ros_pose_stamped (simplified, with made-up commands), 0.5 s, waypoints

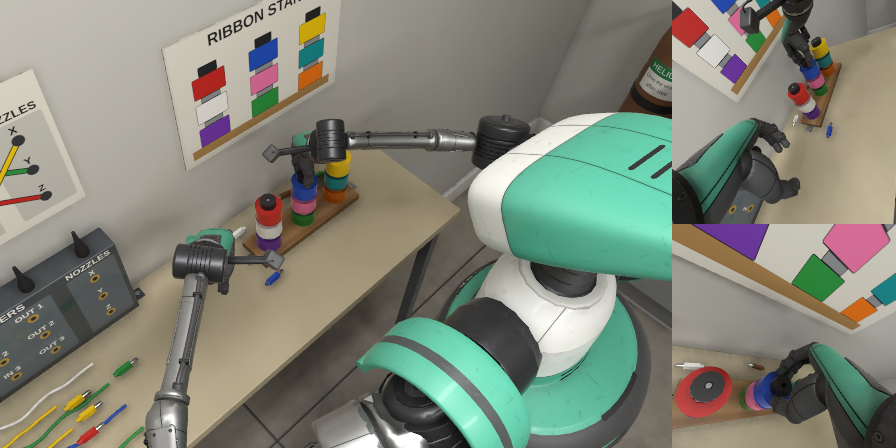R 542 -94 163, -1 0 -100, 88 -47 -1, 30, tips 15 25 124, 24 69 125, 7 69 125, -9 42 56, -22 42 51. L 452 184 188, 1 -1 -100, -76 65 -1, 47, tips 15 -16 124, 24 -77 125, 6 -78 126, -10 -41 66, -21 -39 59. Base. Camera -38 484 1081, 39 -46 -80, -71 -70 7
right_pose: {position: {x: 0.5419, y: -0.0937, z: 0.1627}, orientation: {x: -0.859, y: -0.512, z: 0.002, w: 0.002}}
right_gripper: {position: 0.0297}
right_thumb: {thumb_x: 0.0149, thumb_y: 0.0245, thumb_z: 0.1241}
right_index: {index_x: 0.0238, index_y: 0.0691, index_z: 0.1253}
right_middle: {middle_x: 0.0066, middle_y: 0.0693, middle_z: 0.1252}
right_ring: {ring_x: -0.0093, ring_y: 0.0416, ring_z: 0.0561}
right_little: {little_x: -0.0218, little_y: 0.0417, little_z: 0.0511}
left_pose: {position: {x: 0.4519, y: 0.1842, z: 0.1880}, orientation: {x: -0.420, y: 0.907, z: -0.004, w: 0.003}}
left_gripper: {position: 0.0467}
left_thumb: {thumb_x: 0.0149, thumb_y: -0.0157, thumb_z: 0.1243}
left_index: {index_x: 0.0235, index_y: -0.0772, index_z: 0.1251}
left_middle: {middle_x: 0.0065, middle_y: -0.0777, middle_z: 0.1255}
left_ring: {ring_x: -0.0096, ring_y: -0.0405, ring_z: 0.0660}
left_little: {little_x: -0.0213, little_y: -0.0393, little_z: 0.0592}
base: {forward: 0.0000, left: 0.0000, turn_left: 0.000}

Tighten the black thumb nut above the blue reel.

right_pose: {position: {x: 0.5404, y: -0.0951, z: 0.1627}, orientation: {x: -0.466, y: -0.885, z: 0.000, w: 0.003}}
right_gripper: {position: 0.0397}
right_thumb: {thumb_x: 0.0150, thumb_y: 0.0195, thumb_z: 0.1241}
right_index: {index_x: 0.0239, index_y: 0.0737, index_z: 0.1252}
right_middle: {middle_x: 0.0066, middle_y: 0.0738, middle_z: 0.1252}
right_ring: {ring_x: -0.0103, ring_y: 0.0402, ring_z: 0.0635}
right_little: {little_x: -0.0213, little_y: 0.0398, little_z: 0.0569}
left_pose: {position: {x: 0.4521, y: 0.1832, z: 0.1878}, orientation: {x: -0.419, y: 0.908, z: -0.001, w: 0.001}}
left_gripper: {position: 0.0472}
left_thumb: {thumb_x: 0.0156, thumb_y: -0.0157, thumb_z: 0.1245}
left_index: {index_x: 0.0235, index_y: -0.0771, index_z: 0.1251}
left_middle: {middle_x: 0.0065, middle_y: -0.0771, middle_z: 0.1252}
left_ring: {ring_x: -0.0097, ring_y: -0.0406, ring_z: 0.0662}
left_little: {little_x: -0.0210, little_y: -0.0390, little_z: 0.0589}
base: {forward: 0.0001, left: 0.0004, turn_left: 0.000}
